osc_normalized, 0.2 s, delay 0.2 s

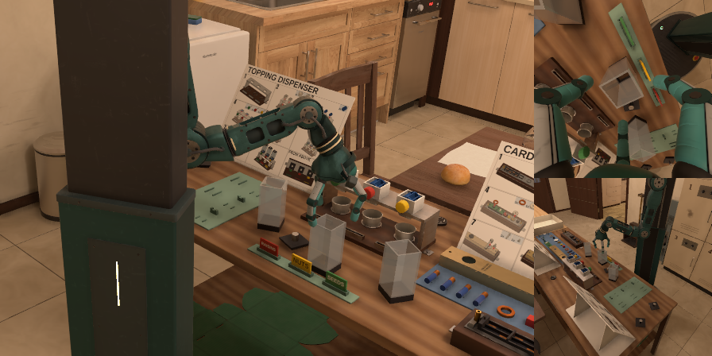R 197 -346 152, 1 0 -100, -4 100 0, 97, tips 0 -57 152, 50 29 152, -49 28 152. Base. Camera -1170 -494 883, 88 19 -43, 24 -97 6

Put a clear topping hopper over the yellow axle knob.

[-0.001, 0.000, -0.036, 0.000, 0.007, 0.000, -0.30, 0.000, 0.019, 0.000, -0.016, -0.010, 0.000, 0.016, -0.011, 0.000, 0.000, 0.000, 0.000]
